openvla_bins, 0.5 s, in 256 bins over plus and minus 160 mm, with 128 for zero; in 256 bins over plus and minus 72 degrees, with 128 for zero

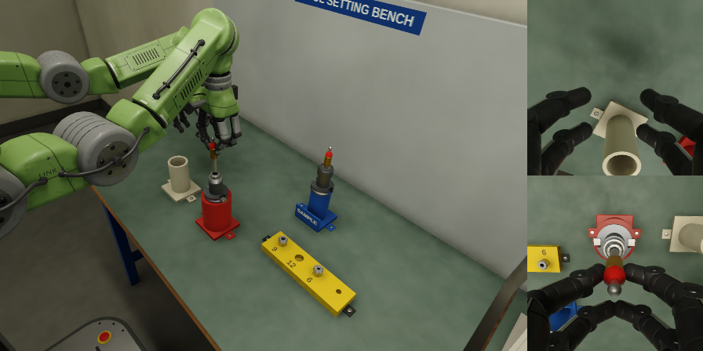R -105 -74 802, -5 78 62, -71 -47 53, 12, tips 19 -14 146, 18 14 146, -18 4 143, -18 -6 143. L -221 -148 1049, -6 78 62, 93 26 -25, 43, tips 18 29 147, 18 -29 146, -18 -29 147, -18 29 146. Base. Camera 712, 5 -78 -62

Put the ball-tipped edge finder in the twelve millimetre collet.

128 134 133 129 128 128 0 128 128 128 128 128 128 128 128 128 128 128 128 128 128 128 128 128 128 86 128 128 128 128 128 128 128 128 128 128 128 128 128 128 128
